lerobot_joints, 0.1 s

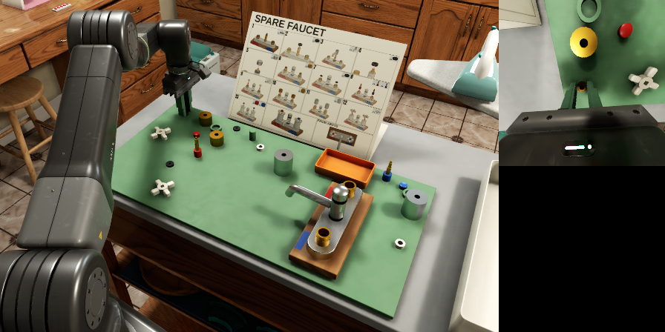R joints -34 77 28 0 75 120, 717 359 29, 0 0 -100, -100 -7 0, 18. Torso joints 491. Base. Camera -39 -360 715, 63 41 -66, 55 -84 0
{"j1.pos": -33.6, "j2.pos": 77.3, "j3.pos": 27.5, "j4.pos": -0.2, "j5.pos": 75.1, "j6.pos": 119.6, "grip.pos": 16, "t1.pos": 490.6, "forward.pos": 0.0, "left.pos": 0.0, "turn_left.pos": 0.0}

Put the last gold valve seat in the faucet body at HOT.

{"j1.pos": -33.5, "j2.pos": 76.5, "j3.pos": 28.3, "j4.pos": -0.2, "j5.pos": 75.1, "j6.pos": 119.4, "grip.pos": 0, "t1.pos": 490.8, "forward.pos": 0.1, "left.pos": 0.0, "turn_left.pos": 0.0}
